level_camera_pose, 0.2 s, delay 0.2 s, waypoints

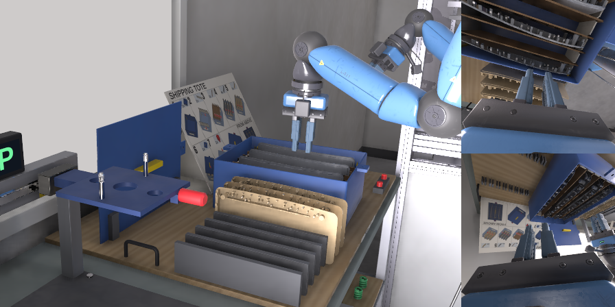R 372 241 1472, -65 75 -12, 18 0 -98, 16. L 178 344 1185, 0 100 1, 95 0 -31, 20. Base. Camera 549, 1 30 95, 100 -3 0
R593560618435575488518500402016 L544586546500600501595500469020 B500500500

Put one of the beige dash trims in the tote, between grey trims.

R593560618435576488517500402016 L540586520498600501585501552020 B500499500
